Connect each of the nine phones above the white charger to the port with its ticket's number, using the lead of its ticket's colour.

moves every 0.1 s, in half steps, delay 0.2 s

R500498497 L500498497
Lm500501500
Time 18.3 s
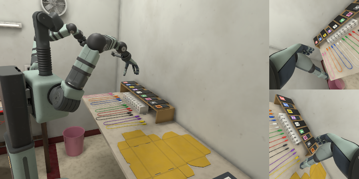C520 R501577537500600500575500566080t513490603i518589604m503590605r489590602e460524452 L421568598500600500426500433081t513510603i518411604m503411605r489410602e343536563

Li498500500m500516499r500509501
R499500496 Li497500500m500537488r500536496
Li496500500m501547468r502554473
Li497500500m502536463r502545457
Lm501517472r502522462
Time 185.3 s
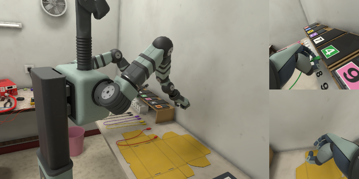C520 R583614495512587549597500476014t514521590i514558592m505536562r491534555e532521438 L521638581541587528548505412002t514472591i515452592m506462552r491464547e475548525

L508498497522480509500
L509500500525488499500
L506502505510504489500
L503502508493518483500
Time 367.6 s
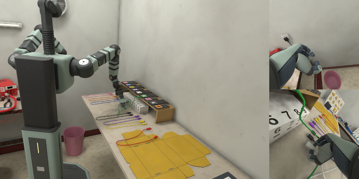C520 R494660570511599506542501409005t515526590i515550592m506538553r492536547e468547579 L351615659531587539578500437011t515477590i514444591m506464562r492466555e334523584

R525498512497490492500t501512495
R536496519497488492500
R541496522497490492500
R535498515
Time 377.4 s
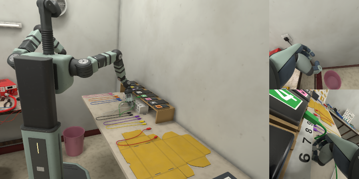C520 R510660577523597502505500400000t504532588i516549592m506538553r492536547e473556579 L351615659532586539578500437011t515477590i514444591m506464562r492466555e334523585

hold
R512500511
hold
R512500511
R514500510
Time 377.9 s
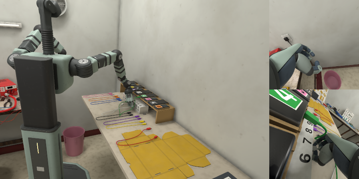C520 R510660577523597501504501400000t504532587i516549592m506538553r492536547e473556579 L350615659532586539578500437011t515477590i514444591m506464562r492466555e334523585

hold
R514500510
R515500512
hold
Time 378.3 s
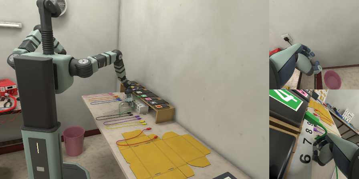C520 R510660577523597501504501400000t503533587i516549592m506538553r492536547e473556579 L350615659532586539578500437011t515477590i514444591m506464562r492466555e334523585

hold
hold
R510502511502490499500t514517491i504477484
R507502508502482499500t514515493i504479487
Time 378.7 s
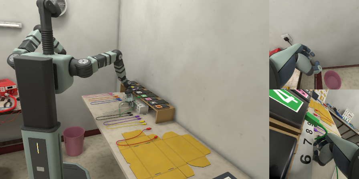C520 R511659577523597501504501400000t503533587i516549592m506538553r492536547e473556579 L350615659532586539578500437011t515477590i514444591m506464562r492466555e334523585

R503500508502480499500t513513494i503481488
R500500506500482500500t513513494i503481488
R500500506501482502500t512513494i503482489
R498500505501480502500t512512495i503483490
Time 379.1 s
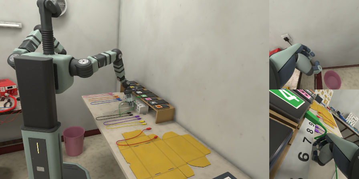C520 R510660577523597504515500401000t504532588i516549593m506538553r492536547e472555579 L351615659532587539578500437011t515477590i514444591m506464562r492466555e334523585

R495500504500480500500
R494500502500482500500t510513494i503483490
Rt508509496i502488493m500499502r500500501
R498498501500496500500t507501499i501499497m500500505r500499504
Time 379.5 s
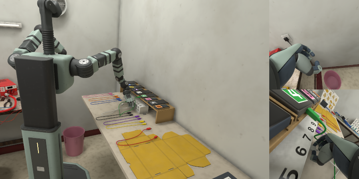C520 R509660577522597506528500404002t507529590i515550593m506538553r492536547e471553579 L351615659531587539578500437011t515477590i514444591m506464562r492466555e334523584

Rt506495500i500506498m500498507
Rt506494500i500507498m500499507r500498506
Rt504495500i499506499m500500505r500499505
Ri499503500
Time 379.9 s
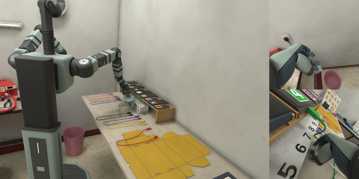C520 R509660578522597507531500405006t513525590i515553592m506536559r492535551e470552580 L351615659531587539578500437011t515477590i514444591m506464562r492466555e334523584

Rt500499500
Rt499500500i500499500
Rt499501500i500499500
R497498499501500497500
R495498498504496492500
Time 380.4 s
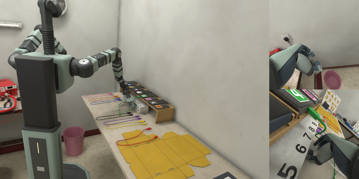C520 R509660578521597507531500405012t515522590i514557591m506537562r492534555e470552579 L351615659531587539578500437011t515477590i514444591m506464562r492466555e334523584

R492498494505494485500
R489498493507494483500
R487498494508494480500
R487498494508492480500
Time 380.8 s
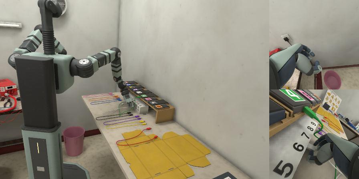C520 R508660577528595510534500406011t514523590i514556591m506537562r492534555e469552580 L351615659531587539578500437011t515477590i514444591m506464562r492466555e334523584

R489498493507492483500
R491498493507494483500
R489500493507494483500
R492498496504496488500
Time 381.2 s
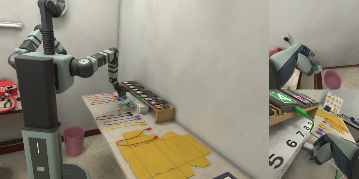C520 R507660577540590517539500408011t514523590i514556591m506537562r492534555e466553583 L351615659531587539578500437011t515477590i514444591m506464562r492466555e334523584

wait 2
Rt500501500i500499500
Rt500504500i500496500
hold
Rt500504500i500496500
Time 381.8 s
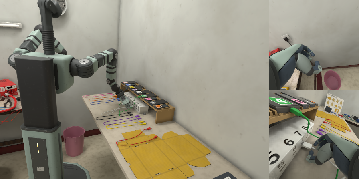C520 R506660576546586521541500409011t514523590i514556591m506537562r492534555e463555585 L351615659531587539578500437011t515477590i514444591m506464562r492466555e334523584

Ri500496500
Ri500496500
Rt500502500
Rt500502500i500498500
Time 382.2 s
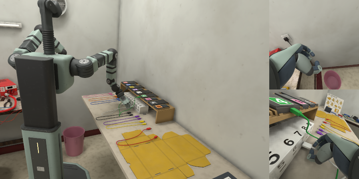C520 R506660576546586521541500409004t514527590i515552591m506537562r492534555e463555585 L351615659531587539578500437011t515477590i514444591m506464562r492466555e334523584

Rt500499500i500499500
Rt501502499i501497499m500500499
Rt501507496i501492496m500500497r500500498
Rt501512494i502489494
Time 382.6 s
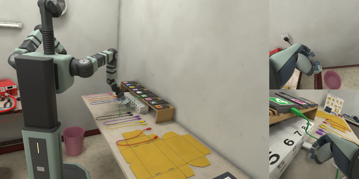C520 R506660576546586521541500409002t514528590i515549591m506537562r492534555e463555585 L351615659531587539578500437011t515477590i514444591m506464562r492466555e334523584

Rm500500497r500500497
Rt501510495i502491495m500500497
Rt501508496i500492496r500500498
Rt501505498i499495498m500500497r500500498
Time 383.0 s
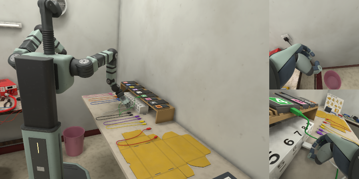C520 R506660576546586521541500409000t515530590i517546591m506537559r492534553e463555585 L351615659531587539578500437011t515477590i514444591m506464562r492466555e334523584

Rt501503499i499497499r500500498
Rt500497502i499506503m500499505r500500504
hold
Rm499500505
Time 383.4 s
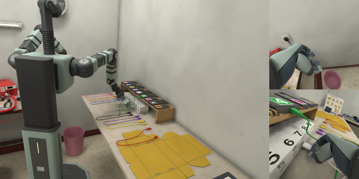C520 R506660576546586521541500409000t515533589i516542589m506537556r492534551e463555585 L351615659531587539578500437011t515477590i514444591m506464562r492466555e334523584

Rm499501502
hold
Rm500500501
hold
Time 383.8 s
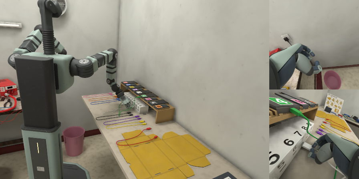C520 R506660576546586521541500409000t515531590i516548592m505537562r492534555e463555585 L351615659531587539578500437011t515477590i514444591m506464562r492466555e334523584

hold
hold
hold
hold
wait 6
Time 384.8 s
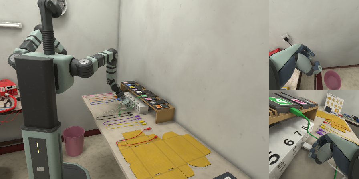C520 R506660576546586521541500409000t515530590i516548592m505536562r492534555e463555585 L351615659531587539578500437011t515477590i514444591m506464562r492466555e334523584

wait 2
R499500496t500498500i500502500
R498500494t500496500i499505500
R496500495
R496504495
R499506496
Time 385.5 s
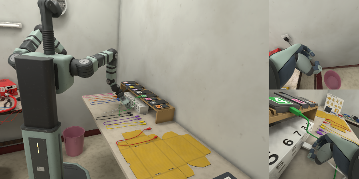C520 R506660576546586521541500409003t515528590i515551592m505536562r492534555e463555585 L351615659531587539578500437011t515477590i514444591m506464562r492466555e334523584

R499508498
R499508496
R497506497
R497502499
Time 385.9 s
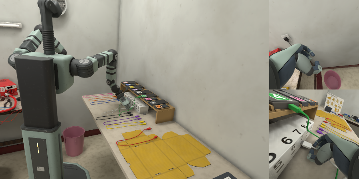C520 R506661575546586521541500409005t515526590i515553592m505536562r492534555e463557585 L351615659531587539578500437011t515477590i514444591m506464562r492466555e334523584

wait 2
Rt500504500i501496500
Rt500506500i501495500
Ri501495500
Ri500494500
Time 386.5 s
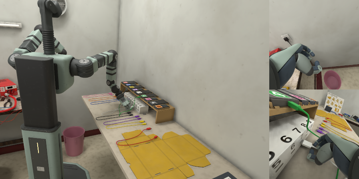C520 R506663575546586521541500409005t515527590i515553592m505536562r492534555e463558585 L351615659531587539578500437011t515477590i514444591m506464562r492466555e334523584

Rt500502500i500495499
Rt500502500i501494499
Rt500499500i500498499
Rt500502498i501495497m500500499r500500499
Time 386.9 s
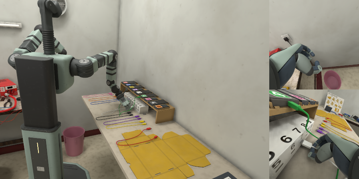C520 R506663575546586521541500409000t515532590i515546592m505536562r492534555e463558585 L351615659531587539578500437011t515477590i514444591m506464562r492466555e334523584

Rt501506496i501492495m500500497r500500497
Rt501509495i502491494
Rm500500497
Rm500500497r500500498
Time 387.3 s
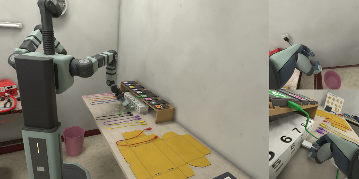C520 R506663575546586521541500409000t515532590i516545592m505536562r492534555e463558585 L351615659531587539578500437011t515477590i514444591m506464562r492466555e334523584

Ri502492496r500500498
Rt500505498i501494497m500500497r500500498
Rt500503499i501496499r500500498
Rm500500497r500500498
Ri501496498r500501498
Rm500501498
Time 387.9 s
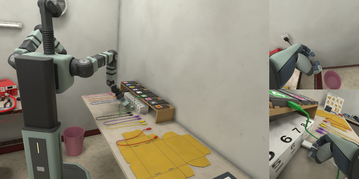C520 R506663575546586521541500409000t515533590i516544591m505537556r492534551e463558585 L351615659531587539578500437011t515477590i514444591m506464562r492466555e334523584

Rr500501499
Rr500501499
R498496501
R499494503
R501492502t500504498i500495497
R501494504t501505498i501494497
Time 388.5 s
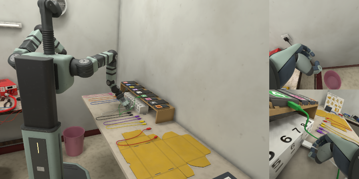C520 R505662575546586521541500409000t515532590i516544592m505537553r492536548e463558585 L351615659531587539578500437011t515477590i514444591m506464562r492466555e334523584

R503496503t501506498
R503498503t501504499r500500499
R504496501t501505498i501495497
R505496502t501506497i501493496
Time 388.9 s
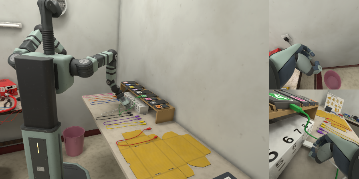C520 R506662576546586521541500409000t515534589i517542591m505537553r492536548e463557585 L351615659531587539578500437011t515477590i514444591m506464562r492466555e334523584

R505498502t501507496
R505500502t501508496i499492495
hold
Rt503509496
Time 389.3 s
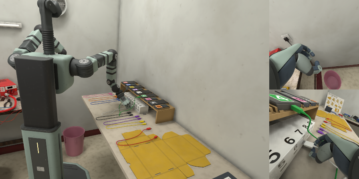C520 R506661577546586521541500409000t513534589i516542591m505538553r492536547e463557585 L351615659531587539578500437011t515477590i514444591m506464562r492466555e334523584

R501498497i501491494
hold
Ri501491494
hold
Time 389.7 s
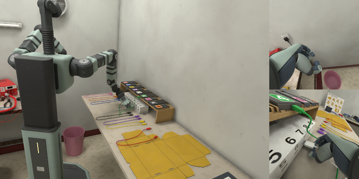C520 R506661577546586521541500409000t514535590i517542591m505538553r492536547e463557585 L351615659531587539578500437011t515477590i514444591m506464562r492466555e334523584

R501502497
hold
R500504500
R500504500
R502502499
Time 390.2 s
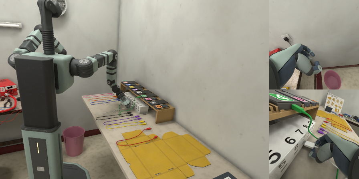C520 R507662577546586521541500409000t513535590i516542591m505538553r492536547e463557585 L351615659531587539578500437011t515477590i514444591m506464562r492466555e334523584

hold
R504500499
hold
R502500499
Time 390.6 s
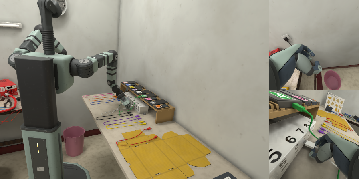C520 R507662577546586521541500409000t513535590i516542591m505538553r492536547e463558585 L351615659531587539578500437011t515477590i514444591m506464562r492466555e334523584

hold
hold
hold
R502500499
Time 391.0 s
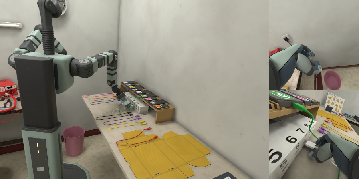C520 R507663577546586521541500409000t513535590i516542591m505538553r492536547e463558585 L351615659531587539578500437011t515477590i514444591m506464562r492466555e334523584

R502502499
R501504497
R501504497
R502504499
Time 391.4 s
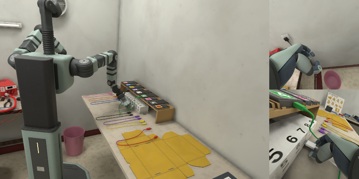C520 R507663577546586521541500409000t513535590i516542591m505538553r492536547e463559585 L351615659531587539578500437011t515477590i514444591m506464562r492466555e334523584

R502504499
hold
Rt502508496i501492495
Rt502506497i501493496
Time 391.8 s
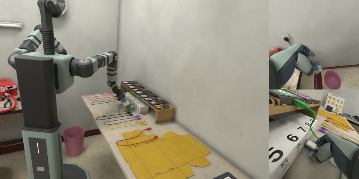C520 R508664577546586521541500409000t513535590i516542591m505538553r492536547e463560585 L351615659531587539578500437011t515477590i514444591m506464562r492466555e334523584

hold
hold
R494498496 Lt500499500i500502500
R489498493 Lt500495500i500505500
R487500492t502505497i501495496
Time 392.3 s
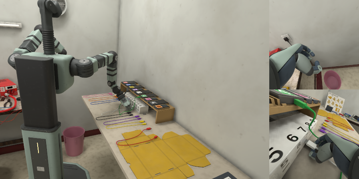C520 R508664577546586521541500409000t514535590i517542592m505538553r492536547e463560585 L351615659531587539578500437011t515477590i514444591m506464562r492466555e334523584

R484500491t501504498i500496497 Li501505500
R484500491 Li500504500
R487498494t501504498r500500501 Lt500499500
R492498496t502500500i500501499m500500502r500499502 Lt500499500
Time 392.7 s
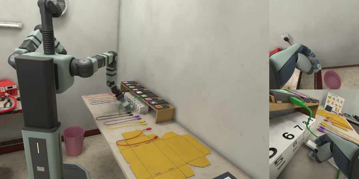C520 R505665576546586521541500409000t514535590i518542591m505538553r492536547e463560586 L351615659531587539578500437004t515473590i515448592m506464562r492466555e334523584

Rt501491501i499510500m500500504r500499504 Lt500498500
Rt501486501i498516500m500499508r500499504 Lt501498498i501504498
Rt500486501i498515500r500499505 Lt500499500i500501500
Rm500500506r500500505 Li500499500
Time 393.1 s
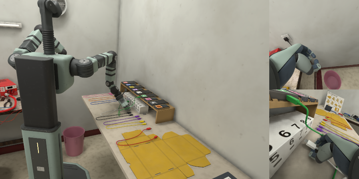C520 R504665575546586521541500409000t514533590i516545591m505537555r492535549e462560586 L351615659531587539578500437001t515471590i515451592m506464562r492466555e334523584

Rt500496500m500500503r500499504
Ri500501500m500500501
hold
hold
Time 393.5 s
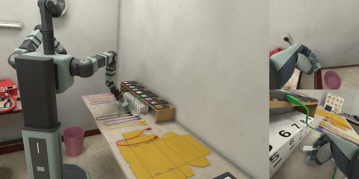C520 R504665575546586521541500409016t514519591i514560591m505537563r492534555e462560586 L351615659531587539578500437000t515470590i515451591m506464562r492466555e334523584

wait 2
R497498497499500503500
R497498497495498510500
R497498497491496518500
R497498499489498523500
R497498497490498525500
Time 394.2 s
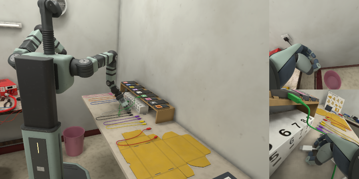C520 R504665575543588519542500409016t514519591i514560591m505537562r492533555e463559585 L351615659531587539578500437001t515470590i515451591m506464562r492466555e334523584

R497498497490496525500
R497498499489496523500
R497498499489498523500
R497498497491498522500
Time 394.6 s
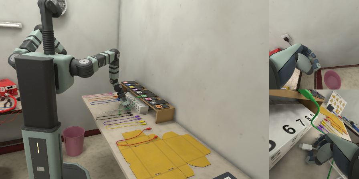C520 R503665575524597512544500410016t514519591i514560591m505537562r492533555e467555582 L351615659531587539578500437001t515470590i515451591m506464562r492466555e334523584

R497498499494498513500
R497498499
R497498497500500500500
hold
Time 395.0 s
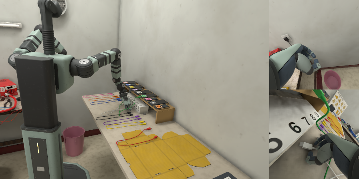C520 R502665575511599506546500411016t514519591i514560591m505537562r492533555e470554580 L351615659531587539578500437001t515470590i515451591m506464562r492466555e334523584

R499498498500498500500
R502498499500486500500
R503498501500472500500
R503498503500466500500
